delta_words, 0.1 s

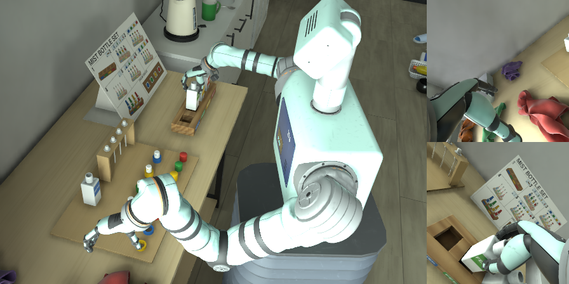R -4 1001 1435, 1 100 4, -96 0 28, 37, tips 13 13 105, 20 62 105, 6 62 105. L -151 823 584, 0 100 0, 100 0 2, 81, tips 13 10 103, 18 -89 104, 3 -89 105. Base. Camera 1926, 5 66 75, 100 -7 0

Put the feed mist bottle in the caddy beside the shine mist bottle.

R down 10 near 1 tipaway 0 close 15t500518497i499491498m500492498 L right 0 B500500500
